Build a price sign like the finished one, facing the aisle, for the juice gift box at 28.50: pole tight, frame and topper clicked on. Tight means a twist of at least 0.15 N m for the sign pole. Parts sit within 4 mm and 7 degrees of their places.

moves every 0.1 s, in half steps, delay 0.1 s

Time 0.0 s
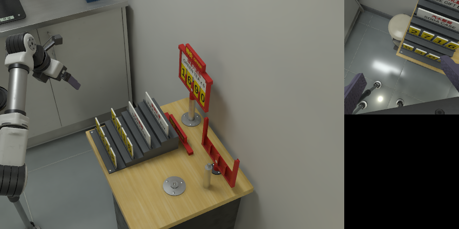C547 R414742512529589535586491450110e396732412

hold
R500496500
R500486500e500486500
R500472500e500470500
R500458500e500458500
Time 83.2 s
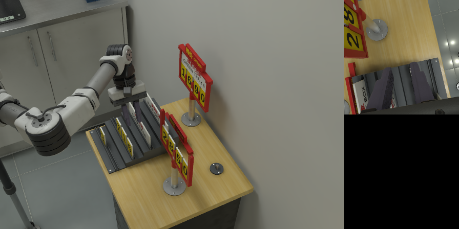C547 R470768493517592464410500457026e424709428

R502530591
R535536574502498502500
R566540557502498502500
R585538541
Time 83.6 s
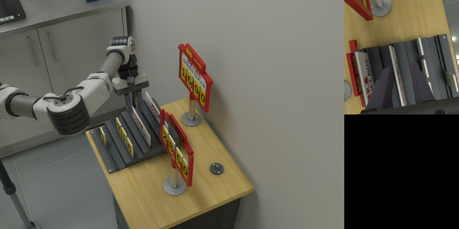C547 R473775511516592465410499456026e435708444

R589534528
R578528520502498498500
R563522514
R536512506
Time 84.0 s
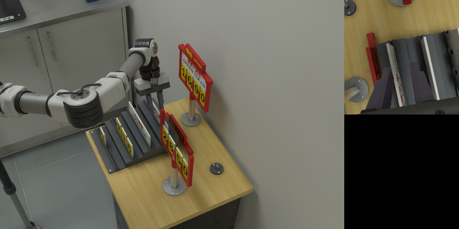C547 R492782517516593466410499456026e443715456

R512504502
hold
hold
hold
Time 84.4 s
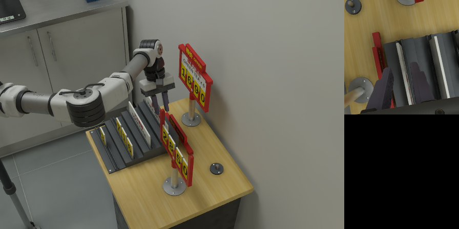C547 R493783518517593466410500456026e443715457

hold
R500498498
hold
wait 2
R491510521500500502500
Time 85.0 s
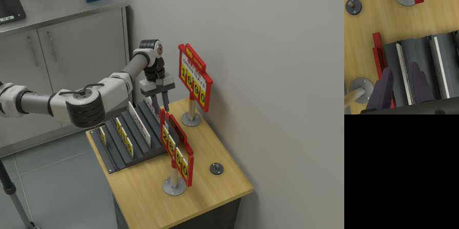C547 R493783518517593467410500456026e443715457

R481522544
R476536553
R479546545
R488550526
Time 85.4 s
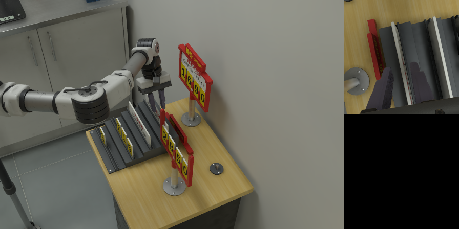C547 R489788526516593466410499456026e445718462

R495548509
R498532500
hold
hold
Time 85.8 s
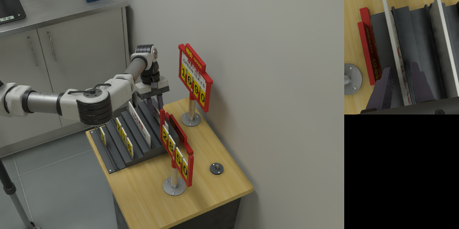C547 R488797528516593466410499456026e447723465

R500498500502500500474
hold
hold
hold
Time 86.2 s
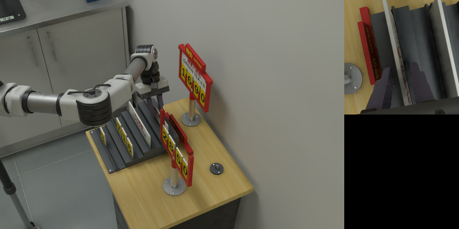C547 R488796528516593467410499456024e447723465

hold
hold
R500496500
R502468500
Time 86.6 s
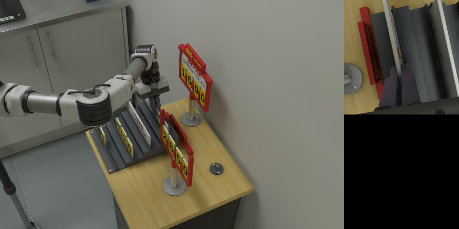C547 R488796528516593467410499456004e447723465

R502436500
R500412500
R500398498
R503392494
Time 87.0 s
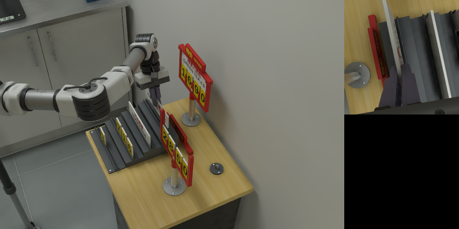C547 R488782528516593467410500456004e446716464

R502392490
R502392486498502500500e484454496
R503394480
R504396474500502500500
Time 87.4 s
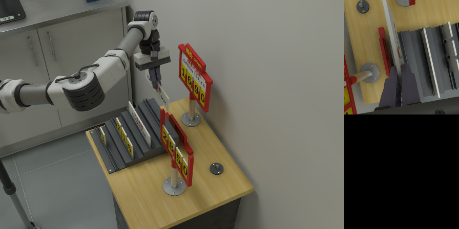C547 R489755525516593467410500456004e441703462

R505400466500504500500
R511420445
R518444424
R525472405
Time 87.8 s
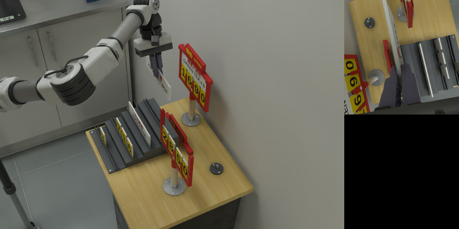C547 R491739516515593467409500458004e437696459

R528494397
R528504395
R528506395
R528506397e474516447
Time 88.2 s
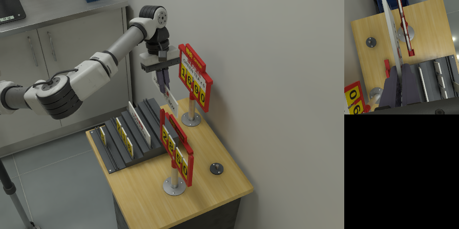C547 R497737494515593467409500458004e431695446

R528506399
R524506411
R519504428
R510502459
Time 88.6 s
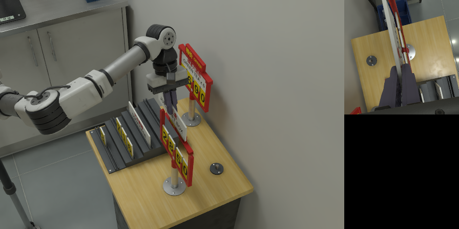C547 R502738474515593467409500458004e425698436

hold
hold
hold
hold
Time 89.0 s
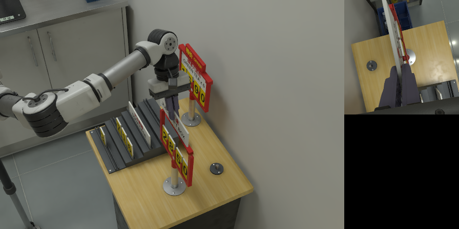C547 R503739470515593466409500458004e424698434

hold
hold
R500500502
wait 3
R507500483
R513504468
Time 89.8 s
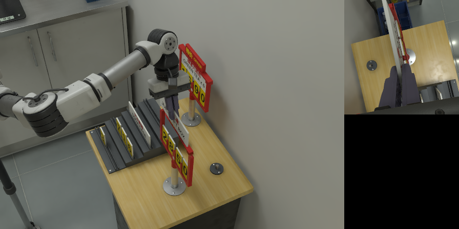C547 R503739470515593466409500458004e424698434

R511512471
R504520486
R500522498500498498500
R500522500
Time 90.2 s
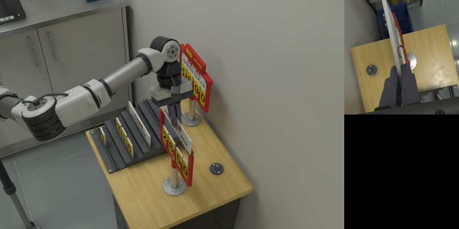C547 R505742466516593467409500458004e423700432

R500534500
R500546500
R500554500
R500554500
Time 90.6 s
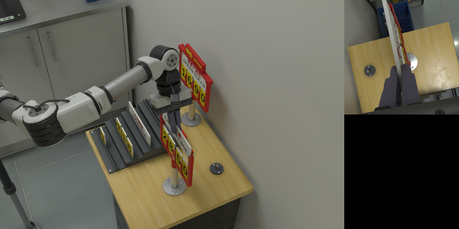C547 R505750466516593467410501457004e423703431

R500544500
R500528500
R500514500
hold
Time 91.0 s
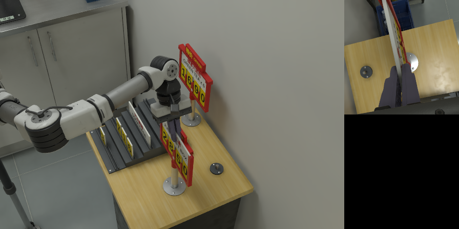C547 R505758466516593467410501457004e424707429

R500504500
R500504500500500502500
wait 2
R500504500500500500519
hold
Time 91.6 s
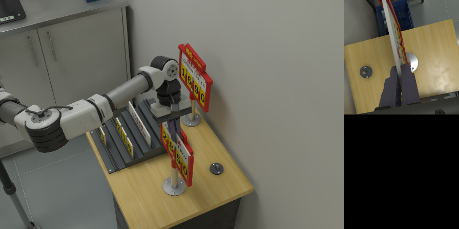C547 R505758466516593467410500457004e424707429

hold
R500502500
R500494500
R500470500
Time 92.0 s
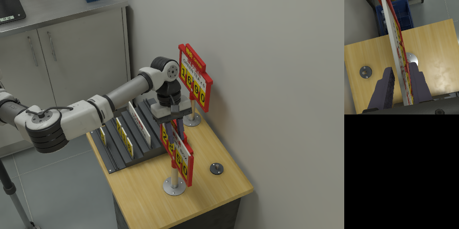C547 R505759466516593467410500457023e424707429

R499444504
R504428515498500500500
R509426532496500497500
R519454560490500496500
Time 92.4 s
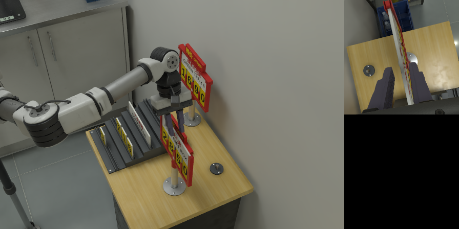C547 R505748467516593467410500457023e424703432

R526484583487500494500
R530500596485500494500
R530504596485500494500
R528510595485500492500
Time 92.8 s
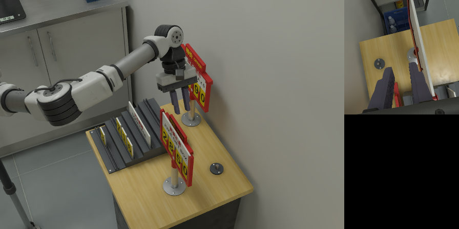C547 R510742483519589459410500457023e432699446

R524518591485500492500
R517538584485500494500
R509558574487498494500
R499576559491498495500e526542540
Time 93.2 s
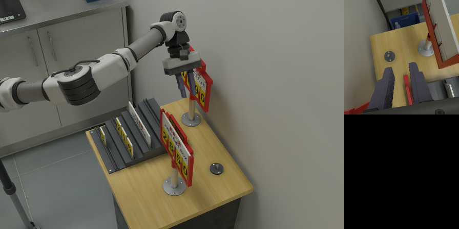C547 R515747503524583449409500458023e441701465

R491586543493500495500
R489592535492500497500
R489594535494500497500
R487594534494498497500
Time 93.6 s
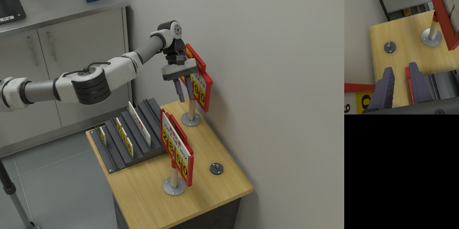C547 R514765513527578443410500457023e446710473

R485594532492498497500
R487592532493500495500
R489590533495500495500
R489578529496500497500
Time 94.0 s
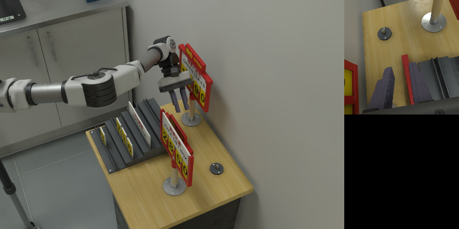C547 R511785520529574439410500457023e449721480

R490562523496500499500
R494534513
R497512504
hold
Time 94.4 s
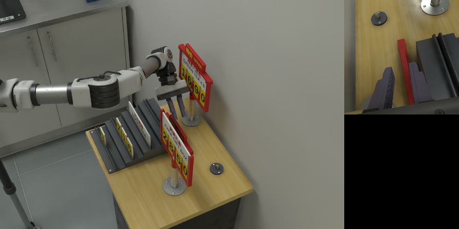C547 R509799525530572437410500457023e450729486

hold
R500518500
R500538500
R498550500500498500500
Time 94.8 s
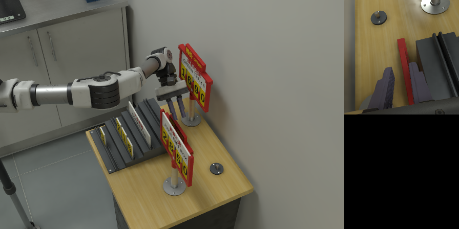C547 R509800525530572438410500457023e450729486

R498550498
R498548498
R498540498
R498524500
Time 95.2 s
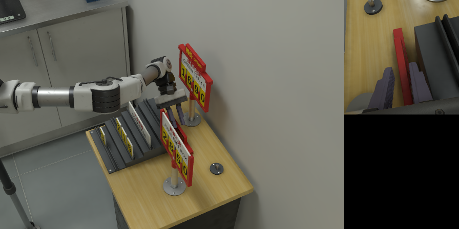C547 R509812525530572438410500456023e451736487

hold
hold
R500500500500500500477
R500500500
hold
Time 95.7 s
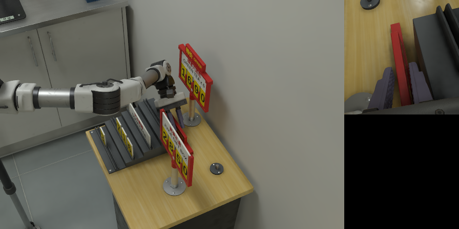C547 R509814525530572438410500456023e451737488

hold
hold
hold
R500494500
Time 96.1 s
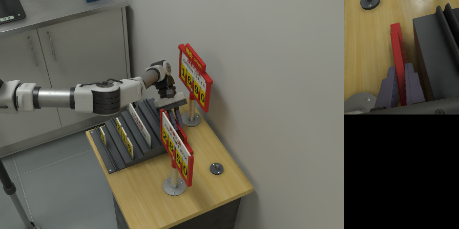C547 R509814525530572438410500456011e451737488

R500470500
R501440496
R504416486
R508406473
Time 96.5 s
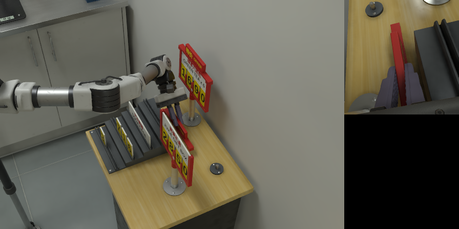C547 R509805524531572438410500456011e451733486

R512404461
R514408452
R514408450
R514408450500502500500
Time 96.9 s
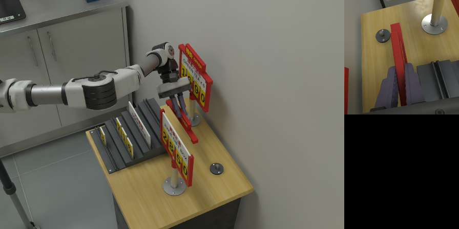C547 R511785515530572438410500456011e449721478

R516410448
R516410448
R516410448
R514408450
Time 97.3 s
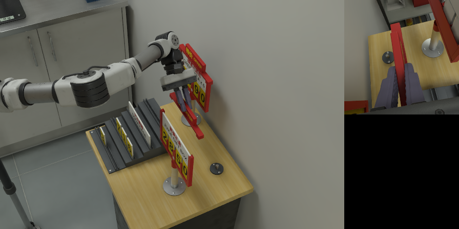C547 R515765504530572438410500456011e445709469

R514410448500502500500
R511412443
R502424434
R494438422
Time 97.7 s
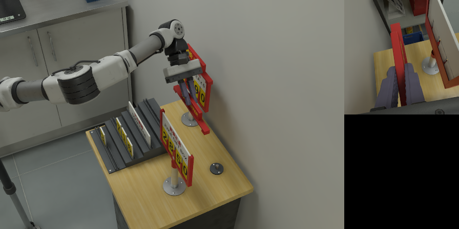C547 R517746492530573438410500457011e440699463

R481460412
R470480408
R470494420
R475500439
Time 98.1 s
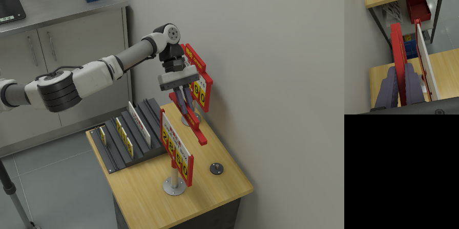C547 R512738472530572438410500457011e429692446

R487502468
R496502489
hold
R500500500
R498500500e501506496
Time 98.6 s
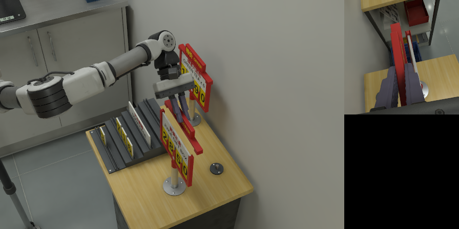C547 R510739467530572438410500457011e426691443

R481502493e495514481
R468506485e487520466
R474510488e490518472
R488518496
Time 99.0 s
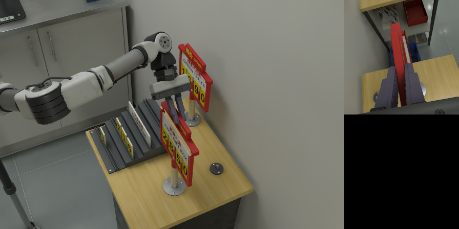C547 R507739466530572438410500457011e425694438

R498524500
R500526500
R500524500
R500530500
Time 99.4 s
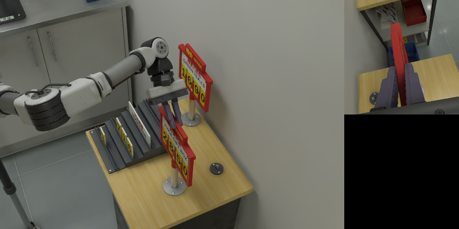C547 R505743465530572437410500457011e425696437

R502530500
R500526500
R500512500
R500496498
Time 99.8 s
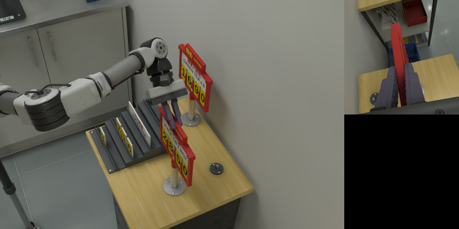C547 R505743465530572437410501457011e425696437

R500492500
R500492500
hold
hold
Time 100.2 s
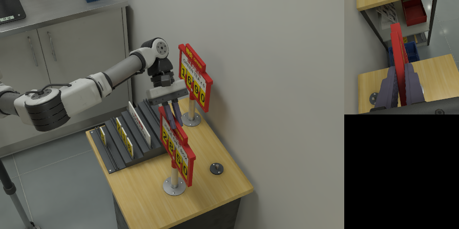C547 R505743465530572437410500457011e424696437

R498492502500500500527
hold
hold
hold
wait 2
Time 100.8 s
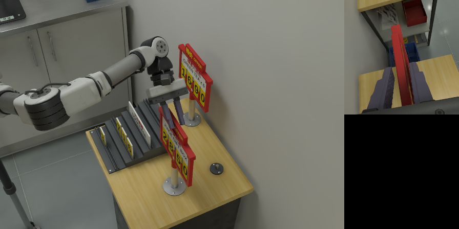C547 R505742465530572437410501457031e424696437

hold
hold
R500498502
R494476511
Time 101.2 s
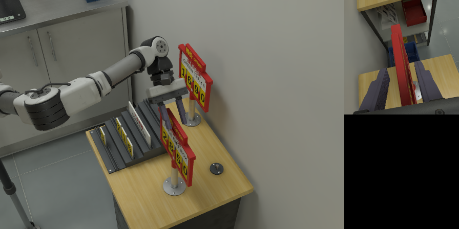C547 R505742465530572437410500457038e424696437

R487452520
R471436518
R458430508
R453444493
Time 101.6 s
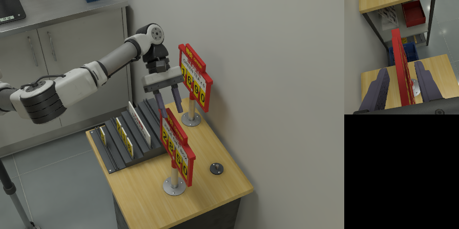C547 R501731468530572437410500457038e423691438

R458464485
R476484488
hold
hold
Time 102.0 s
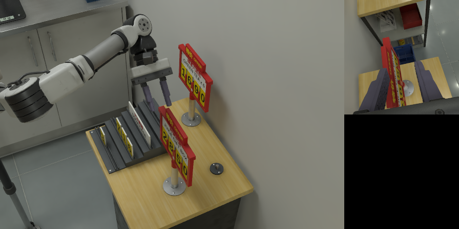C547 R494725466530572438410500457038e416686435

R500500500
hold
hold
hold
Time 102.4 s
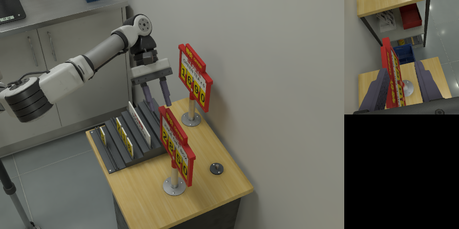C547 R494724466530572437410500457038e416686435

hold
hold
hold
hold
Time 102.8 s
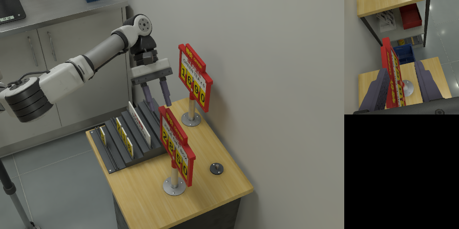C547 R494725466530572437410500457038e416686435

hold
hold
